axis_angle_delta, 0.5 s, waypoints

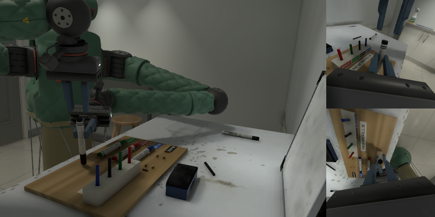R 744 -74 185, -21 10 -97, -47 -88 1, 26. L 723 -64 109, 87 -43 -23, -44 -90 0, 15. Base. Camera 1359 -172 320, -86 46 -22, 46 89 5

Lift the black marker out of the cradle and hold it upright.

right position: 0.0 0.0 -1.4; rotation: -0.25 0.97 -0.02 0.1; gripper: 2.2
left position: 0.1 0.0 -0.1; rotation: 0.71 0.58 0.41 0.2; gripper: 0.0
base: 0.0 0.0 0.0
